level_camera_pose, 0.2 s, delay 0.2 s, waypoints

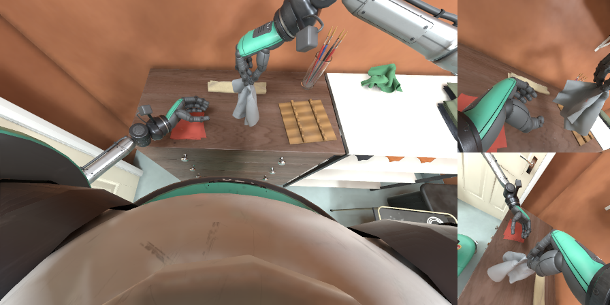R 52 314 347, 0 100 1, -97 -1 24, 0, tips 15 37 124, 21 50 125, 4 48 125, -12 47 122, -27 49 109. L -84 444 343, 95 29 10, 10 0 -99, 44, tips 15 -17 124, 21 -76 126, 4 -77 126, -12 -77 121, -28 -79 109. Base. Head 6 66. Camera 721, 0 92 38, 100 0 0
R513578337500600501403499524000t500500500i500500500m500500500r500500500l500500500 L479611336595529510510500401044t500500500i500500500m500500500r500500500l500500500 B500500500 E500500

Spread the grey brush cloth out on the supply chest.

R514578336499600501400499510000t501509496i499493498m500500499r500501500l500501500 L479611336595530509509500400045 B500501500 E499500
